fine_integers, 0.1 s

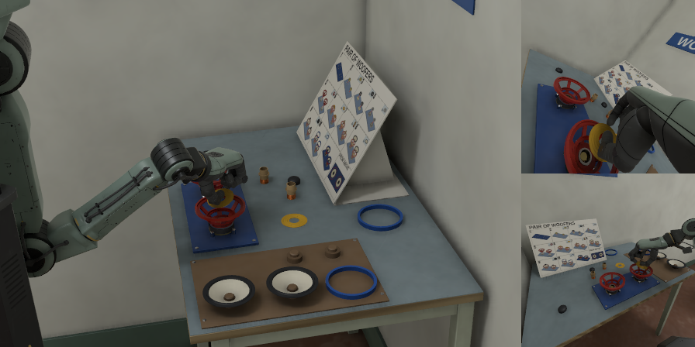R 443 -251 93, 32 -6 -95, 93 -15 32, 5, tips 22 38 128, 24 71 131, 8 53 80, -13 50 72. Base. Camera -947 -1022 999, 79 39 -48, 42 -91 -5
44274,-25092,9266,21885,18576,3005,472,2202,3849,12840,2407,7117,13052,797,5345,7975,-1339,4973,7157,0,0,0

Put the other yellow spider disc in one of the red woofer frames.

44455,-24830,7265,21702,18685,3168,0,2211,4131,12736,2408,6838,12928,796,5346,7965,-1335,4949,7142,28,0,0
